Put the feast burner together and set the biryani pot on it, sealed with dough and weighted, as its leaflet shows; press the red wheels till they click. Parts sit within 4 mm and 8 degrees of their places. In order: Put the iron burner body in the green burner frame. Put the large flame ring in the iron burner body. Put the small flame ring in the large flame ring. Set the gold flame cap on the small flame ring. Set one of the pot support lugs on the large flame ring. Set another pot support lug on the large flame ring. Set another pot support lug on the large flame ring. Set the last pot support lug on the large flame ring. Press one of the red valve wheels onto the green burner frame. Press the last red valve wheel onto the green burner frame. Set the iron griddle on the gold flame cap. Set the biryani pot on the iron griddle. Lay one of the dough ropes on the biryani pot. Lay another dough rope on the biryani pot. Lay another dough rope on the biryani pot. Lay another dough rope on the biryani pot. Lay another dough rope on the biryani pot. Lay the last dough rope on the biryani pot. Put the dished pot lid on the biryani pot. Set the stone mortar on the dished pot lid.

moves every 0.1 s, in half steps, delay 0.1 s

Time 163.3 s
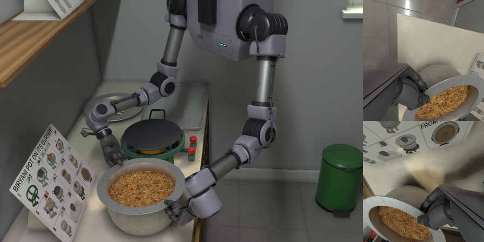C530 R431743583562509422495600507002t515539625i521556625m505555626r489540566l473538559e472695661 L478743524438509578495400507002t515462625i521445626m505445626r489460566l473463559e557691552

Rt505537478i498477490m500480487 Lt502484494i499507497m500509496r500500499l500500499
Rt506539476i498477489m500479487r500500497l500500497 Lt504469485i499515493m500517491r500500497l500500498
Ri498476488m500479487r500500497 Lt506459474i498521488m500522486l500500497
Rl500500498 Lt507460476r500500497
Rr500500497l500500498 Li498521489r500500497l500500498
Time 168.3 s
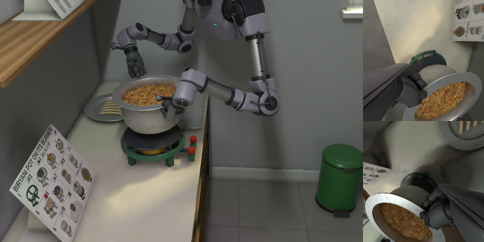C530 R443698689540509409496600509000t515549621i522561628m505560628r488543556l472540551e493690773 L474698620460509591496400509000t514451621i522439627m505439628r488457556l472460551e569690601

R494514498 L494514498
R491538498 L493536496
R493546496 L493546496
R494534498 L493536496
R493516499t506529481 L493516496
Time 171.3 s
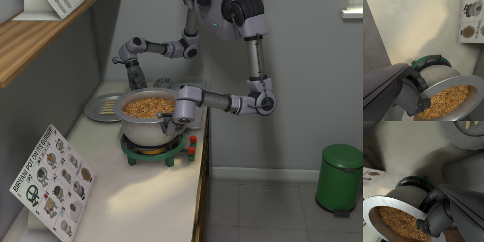C530 R442715689540509409496600508031t515524623i523570626m505571626r489540563l473538557e500695765 L473715619460509591496400508030t516475624i523430626m505430626r489460563l473462557e568694611

Rm500501500 Li500498500m500499500l500500502
hold
hold
R498498506i500499500 L502500494i500501500
R495498512 L505500488
R490500521 L508498481
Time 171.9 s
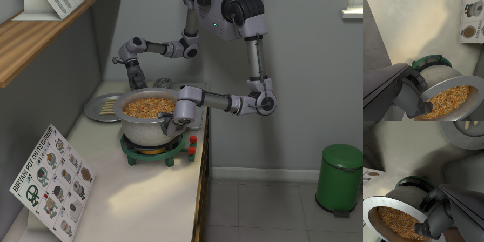C530 R442715689540509409496600509035t515522624i523572626m505572626r489540565l473538559e500694766 L473715619460509591496400509034t515477624i523428626m505428626r489460566l473462559e569694610

R488500527 L512498473
R484498534 L516500466
R485496537 L517496462
R489476525 L511472475499500502500
R496458515503502500500t500501500i500497500m500497500 L502448488495502503500
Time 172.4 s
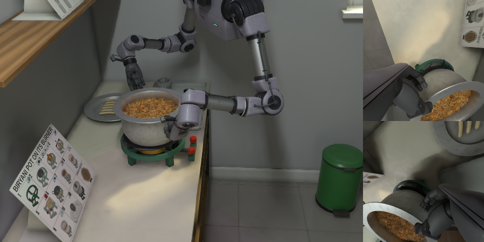C530 R439715697540509409496600509034t515522624i523571626m505572626r489540565l473538559e496689776 L477715611460509591496400508034t515477624i523429626m505428626r489460566l473462559e574689600

R495464537517508499500t500504500i499494500m500494500 L493438484481510510500
R490486568531514495500t500504500m500494500 L486442470465518520500
R487516589539518491500t500504500 L484456460452524525500
R488538597542520491500t499500500m500498499 L483468455447526528500
R490550602545522491500t500506499i500496499m500496499l500500499 L483476452444526529500
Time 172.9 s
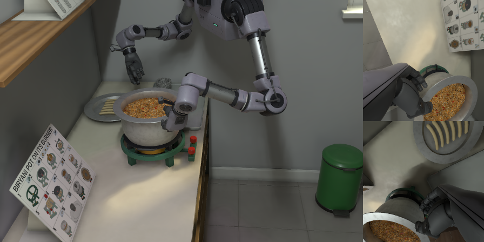C530 R436711711532527409502596529024t515526624i522565626m505565626r489540566l473538559e491677793 L475702604468527591511406532034t515477624i523429626m505428626r489460566l473462559e573684590

R491552600543522492500t500501500i500500499m500500499l500499500 L482480456444526529500
R492552599541522492500t500501500i500499500m500499500 L481482458444526529500
R491550600541522492500i500502501m500502501l500500501 L484482457443526527500
R493550601541524492500 L484482457441528526500
R494548600539524494500i500501500m500501500 L482482459442528525500
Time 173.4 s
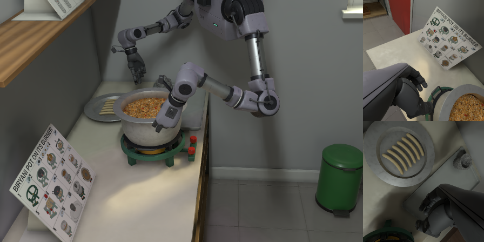C530 R433726739518559421519577561021t515529624i522564625m505564625r489540566l473537559e492667803 L471697591477565573546441567034t515477624i523429626m505428626r489460566l473462559e567687593

R497548600539524494500 L480484462442526525500
R497548602539526494500 L480482462440526525500
R497546602539526494500 L482482466438524524500
R500546602538526495500 L483482467439524522500
R500544599535528496500 L485480471439522519500
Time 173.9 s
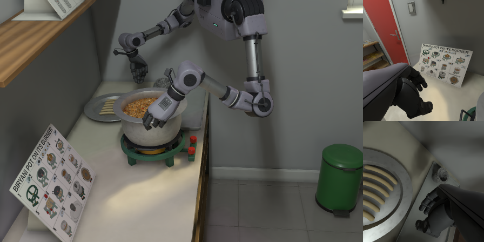C530 R432741771505585447542546578022t515529624i522565625m505565625r489540566l473538560e495668803 L465692578472591530573500568033t515477624i523429626m505428626r489460566l473462559e563692603

R503544602538528495500 L485478474438520521500
R501542603538528495500 L487476481436520519500
R504542600537528497500 L491474482438520518500
R505540596537526497500 L493472486439518516500
R505536583534524497500 L496474492444514513500
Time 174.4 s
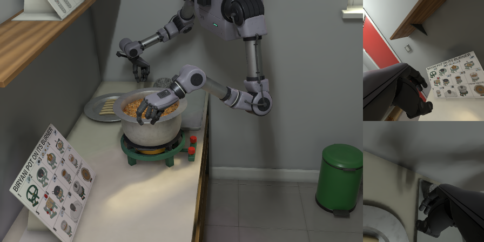C530 R432753801499598478564517575022t515529624i522565625m505565625r489540566l473538560e494675796 L461685570457588482580547538033t515477624i523429626m505428626r489460566l473462559e567696615

R503528568527520499500 L498478496454512511500
R501520551518514500500 L500484497467510508500
R501514530513508500500 L500490497479506506500
R501508511507504501500 L498496499490502502500
R500502503503502500500
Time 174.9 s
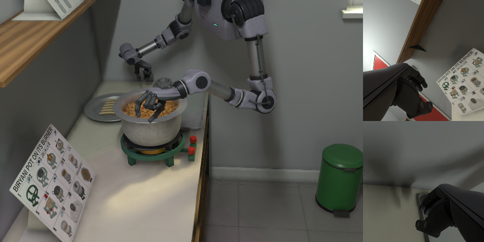C530 R433759816499600497574503567022t515529624i522565625m505565625r489540566l473538560e490679791 L461680567448575459578561513033t515477624i523429626m505428626r489460566l473462559e570696619

hold
hold
L500498500
hold
hold
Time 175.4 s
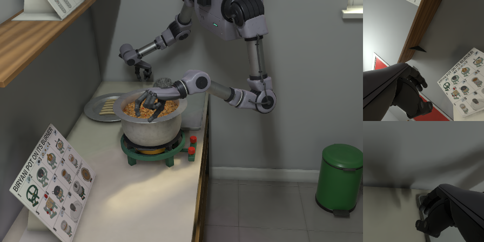C530 R433759816499600498574502567022t515529624i522565625m505565625r489540566l473538560e490679790 L461680568448575459578561513033t515477624i523429626m505428626r489460566l473462559e570696619

hold
R498500499
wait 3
B499500503
B496499510
B493497521
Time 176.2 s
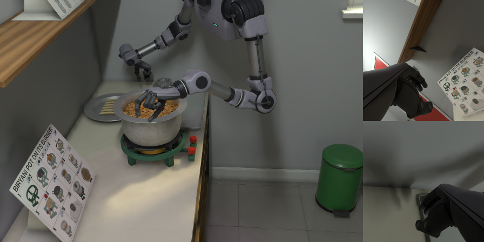C530 R433759816499600498574502567022t515529624i522565625m505565625r489540566l473538560e490679790 L461680567448575459578561513033t515477624i523429626m505428626r489460566l473462559e570696619

B489495533
B485493544
B481492554
B478490561
B476489568
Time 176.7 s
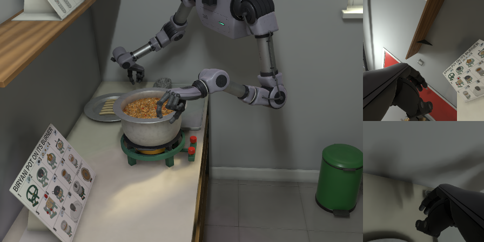C530 R421759806499600498564502576022t515529624i522565625m505565625r489540566l473538560e481679787 L483680563454575452575561523033t515477624i523429626m505428626r489460566l473462559e585696629

B476489572
B475488575
B474488576
B473487577
B475488574
